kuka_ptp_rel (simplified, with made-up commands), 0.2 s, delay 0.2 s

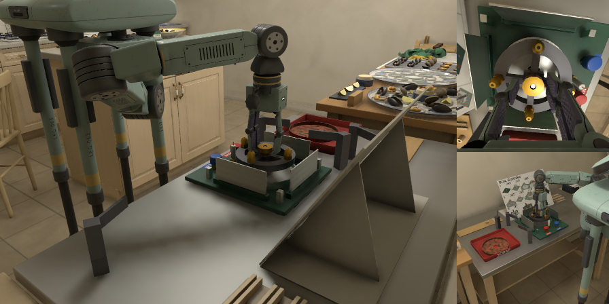R joints 55 113 -74 111 -63 95 141, 645 44 103, 0 0 -100, -99 -17 0, 48. Torso joints 553. Base. Camera 1114 -643 445, -60 70 -40, 76 64 -2

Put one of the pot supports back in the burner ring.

PTP_REL {A1 -1.92, A2 0.81, A3 2.38, A4 2.03, A5 1.56, A6 0.63, A7 -2.37}
GRIP(44.3)
